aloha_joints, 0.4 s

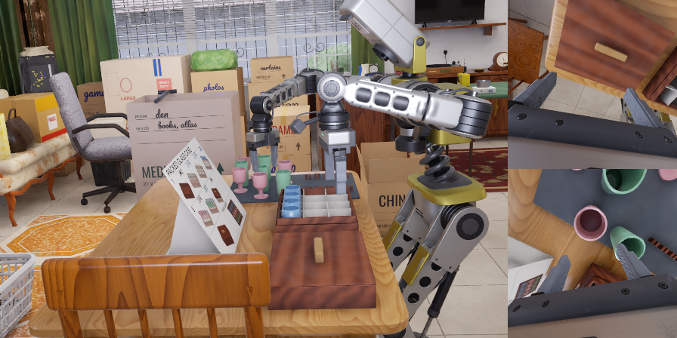R joints 99 47 -105 98 -85 80 -75, 465 -223 891, 0 0 -100, -82 -57 0, 76. L joints 123 82 -107 97 -84 105 -166, 377 460 1012, 0 0 -100, -3 -100 0, 110. Torso joints 361. Base. Camera 642 1634 1354, -7 -97 -25, -99 9 -6
[2.152, 1.430, -1.873, 1.695, -1.459, 1.833, -2.900, 1.00, 1.732, 0.820, -1.841, 1.705, -1.476, 1.404, -1.315, 0.69, 0.361, 0.000, 0.000, 0.000]

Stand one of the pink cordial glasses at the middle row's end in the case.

[2.152, 1.430, -1.873, 1.695, -1.459, 1.833, -2.900, 1.00, 1.718, 0.858, -1.838, 1.613, -1.479, 1.412, -1.441, 0.69, 0.361, 0.000, 0.000, 0.000]
